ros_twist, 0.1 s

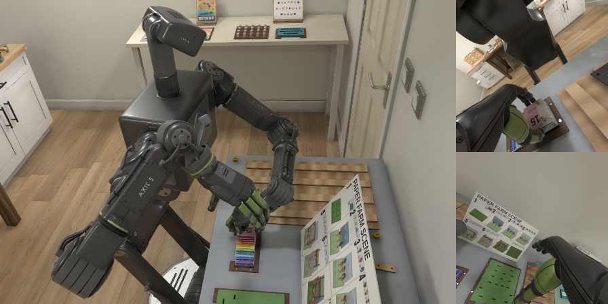R 302 -308 420, 0 0 -100, 100 0 0, 96, tips 15 -12 123, 21 106 124, 4 106 125, -13 107 122, -28 104 102. L 234 -51 50, -2 2 -100, 98 18 -2, 55, tips 15 -11 125, 24 -81 126, 6 -81 125, -10 -41 60, -21 -40 54. Base. Camera 506 -874 1069, -27 73 -63, 95 30 -7

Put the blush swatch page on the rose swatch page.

right_twist: {linear: {x: 0.000, y: 0.000, z: 0.000}, angular: {x: 0.00, y: 0.00, z: 0.00}}
right_gripper: {position: 0.096}
right_thumb: {thumb_x: 0.000, thumb_y: 0.000, thumb_z: 0.000}
right_index: {index_x: 0.000, index_y: 0.000, index_z: 0.000}
right_middle: {middle_x: 0.000, middle_y: 0.000, middle_z: 0.000}
right_ring: {ring_x: 0.000, ring_y: 0.000, ring_z: 0.000}
right_little: {little_x: 0.000, little_y: 0.000, little_z: 0.000}
left_twist: {linear: {x: 0.001, y: -0.004, z: -0.003}, angular: {x: 0.00, y: 0.00, z: 0.00}}
left_gripper: {position: 0.040}
left_thumb: {thumb_x: 0.000, thumb_y: 0.000, thumb_z: 0.000}
left_index: {index_x: 0.000, index_y: 0.000, index_z: 0.000}
left_middle: {middle_x: 0.000, middle_y: 0.000, middle_z: 0.000}
left_ring: {ring_x: 0.000, ring_y: 0.000, ring_z: 0.000}
left_little: {little_x: 0.000, little_y: 0.000, little_z: 0.000}
cmd_vel: {linear: {x: 0.000, y: 0.000}, angular: {z: 0.00}}
